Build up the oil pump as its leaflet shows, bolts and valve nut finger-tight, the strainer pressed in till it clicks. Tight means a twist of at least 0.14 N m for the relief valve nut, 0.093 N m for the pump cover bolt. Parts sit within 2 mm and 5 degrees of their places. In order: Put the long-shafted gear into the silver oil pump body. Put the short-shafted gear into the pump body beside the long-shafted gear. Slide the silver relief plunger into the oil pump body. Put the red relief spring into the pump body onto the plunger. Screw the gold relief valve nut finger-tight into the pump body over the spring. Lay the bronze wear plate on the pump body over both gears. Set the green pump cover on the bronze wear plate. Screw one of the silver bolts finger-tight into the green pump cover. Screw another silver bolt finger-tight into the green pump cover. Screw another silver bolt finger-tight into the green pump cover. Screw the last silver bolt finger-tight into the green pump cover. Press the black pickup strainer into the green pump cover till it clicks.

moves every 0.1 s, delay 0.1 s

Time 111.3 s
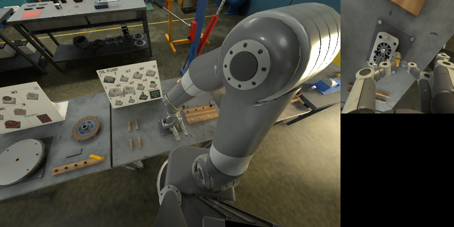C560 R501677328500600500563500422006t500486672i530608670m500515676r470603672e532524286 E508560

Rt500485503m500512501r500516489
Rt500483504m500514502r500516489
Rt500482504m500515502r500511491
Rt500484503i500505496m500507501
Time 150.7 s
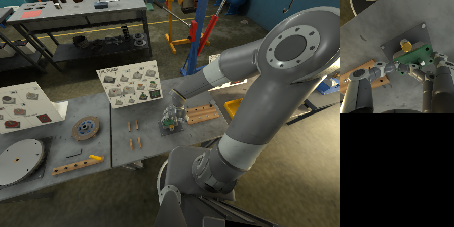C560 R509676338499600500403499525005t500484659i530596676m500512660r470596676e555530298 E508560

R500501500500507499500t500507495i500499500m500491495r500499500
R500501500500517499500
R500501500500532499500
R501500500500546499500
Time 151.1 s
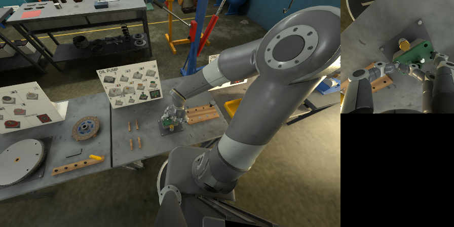C560 R509677338499600500413499550005t500484658i530596676m500512660r470594676e553529296 E508560

R501500500500552499500
R500500500500553499500e488497496
R500500500500552500500
R500500500500552500500
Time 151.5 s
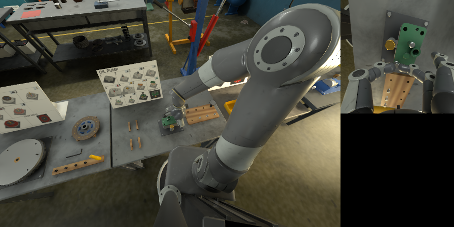C560 R509677338500600500476500597005t500484658i530595676m500512660r470594676e547527294 E508560

R500500500500552500500
R500500500500552500500
R500500500500552500500
R500500500500552500500
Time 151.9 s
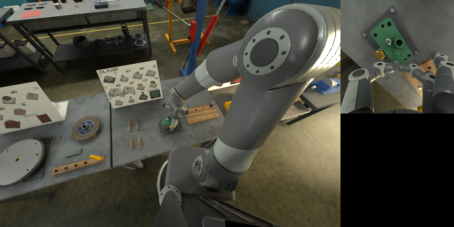C560 R510677338500600500554500584005t500484658i530595676m500512660r470594676e541526292 E508560

R500500500500552500500
R500500500500552500500
R499500500500552500500
R499500500500552500500
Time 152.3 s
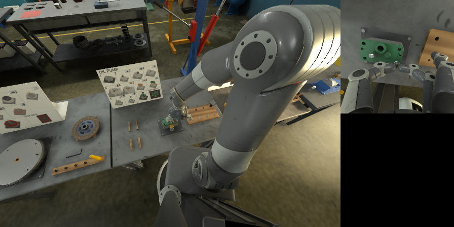C560 R510677338500600500598500518006t500484658i530595676m500512660r470594676e537525290 E508560

R499500500500551500500
R499500500500551500500
R499500500500552500500e495500499
R499500500500549500500
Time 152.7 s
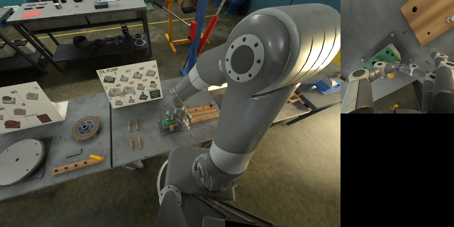C560 R510677338500600500581500441006t500484658i530595676m500513660r470594676e534525289 E508560

R499500500500535500500
R499500501500519499500
R500500501500512500500
R500500501500511500500
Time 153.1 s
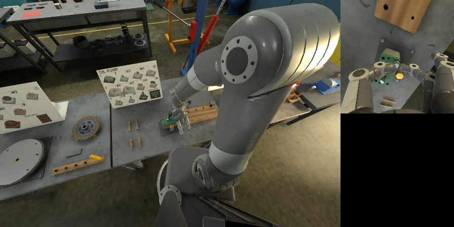C560 R510677338500600500552500415006t500484658i530595676m500513660r470594676e532525288 E508560

R500500501500511500500
R500500500500511500500
R500500500500512500500
R500500500500512500500
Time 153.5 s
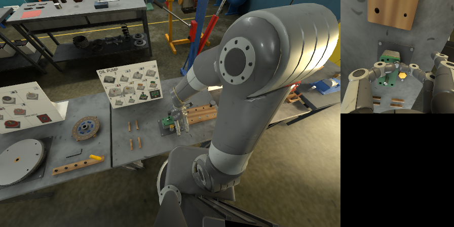C560 R509677338500600500535500406005t500484658i530595676m500513660r470594676e530525287 E508560

R500500501500509500500
R500500501500505500500
hold
hold
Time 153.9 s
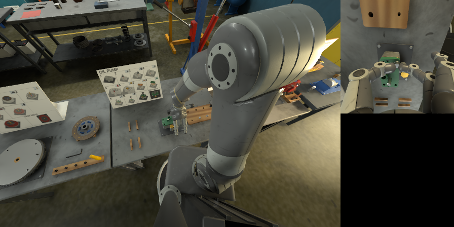C560 R509677338500600500526500404006t500484658i530595676m500513660r470594676e527525286 E508560

R500500501500499500500t500506497m500491496e495501498
Rt500502499m500496499e494501498
Rt500499500m500501500
R500500500500495500500t500498500m500502500
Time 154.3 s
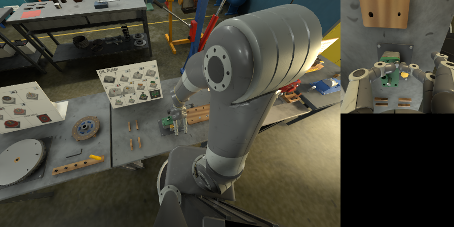C560 R509677338500600500527500404006t500484658i530595676m500513661r470594676e525525285 E508560

R500500500500476500500t500496500m500503500
R500500500500458500500t500496500m500504500
R501500500500450500500i500514493r500514493
R501500500500449500500i500520489r500520489
